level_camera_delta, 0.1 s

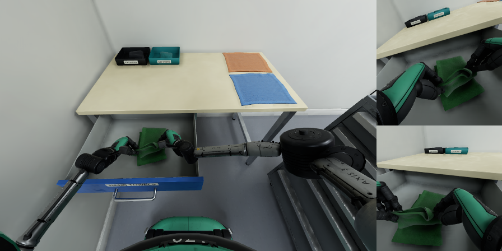R -136 574 358, -64 76 10, -3 -16 99, 0, tips 13 39 124, 22 52 126, 2 52 126, -13 47 122, -28 49 109. L -243 568 313, 35 92 17, 21 10 -97, 0, tips 14 -37 125, 22 -52 126, 4 -52 128, -12 -47 122, -28 -49 109. Base. Head 0 44. Camera 1297, 0 77 63, 100 0 0

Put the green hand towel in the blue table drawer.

R502508492500499498500t507541476i496474487m502488493r500500499l500501500 L502510490498500501499t507456475i497525487m501517490r500500500l500500500 B500500500 E500500
